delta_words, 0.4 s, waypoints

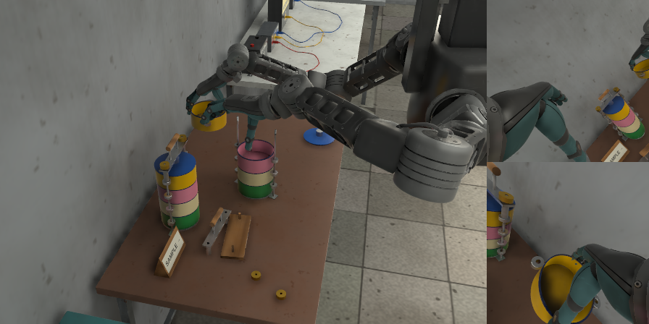R -129 889 1554, 0 100 1, -100 0 -1, 96, tips 16 -19 120, 22 114 119, 4 113 122, -12 109 120. L -41 650 1042, -41 91 11, 79 41 -46, 96, tips 15 12 123, 21 -106 124, 4 -106 125, -13 -107 122. Base. Camera 1125, -1 58 81, 100 1 0

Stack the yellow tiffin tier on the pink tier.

R right 30 up 100 near 30 ccw 20t494533505i499474507m501482503r501492502 L away 1 tipaway 0t500500500 B500500500
